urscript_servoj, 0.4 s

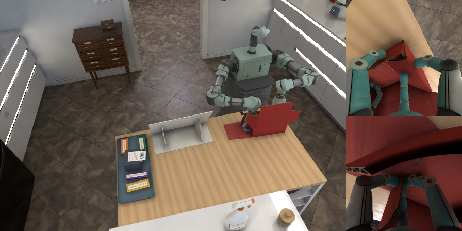R joints 86 39 -79 98 -140 113 114, 563 -211 3, 21 -1 -98, 7 100 0, 3, tips 0 -18 129, 4 -3 132, -5 -3 133. L joints 96 13 -82 93 -132 118 123, 513 -4 67, 15 -3 -99, 12 99 -2, 50, tips 0 30 133, 47 -25 147, -14 -8 130. Torso joints 246. Base. Camera 1558 -893 1370, -69 9 -72, 21 97 -8
servoj([1.4970, 0.6874, -1.3812, 1.7126, -2.4476, 1.9748, 1.9921]) # right
rq_move(249) # right
set_thumb([0.000, -0.018, 0.129]) # right
set_index([0.004, -0.003, 0.132]) # right
set_middle([-0.005, -0.003, 0.133]) # right
servoj([1.6726, 0.2240, -1.4236, 1.6161, -2.3067, 2.0617, 2.1417]) # left
rq_move(164) # left
set_thumb([0.000, 0.030, 0.133]) # left
set_index([0.047, -0.025, 0.147]) # left
set_middle([-0.014, -0.008, 0.130]) # left
set_torso([0.246])
set_base([0.000, 0.000, 0.0000])

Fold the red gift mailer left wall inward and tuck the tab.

servoj([1.4744, 0.6869, -1.3878, 1.7075, -2.4553, 1.9597, 1.9975]) # right
rq_move(220) # right
set_thumb([0.000, -0.005, 0.122]) # right
set_index([-0.021, -0.012, 0.108]) # right
set_middle([0.021, -0.012, 0.108]) # right
servoj([1.6745, 0.1839, -1.4434, 1.5077, -2.2460, 2.1064, 2.0866]) # left
set_thumb([0.000, 0.031, 0.134]) # left
set_index([0.048, -0.026, 0.147]) # left
set_middle([-0.015, -0.009, 0.130]) # left
set_base([0.000, 0.000, 0.0002])
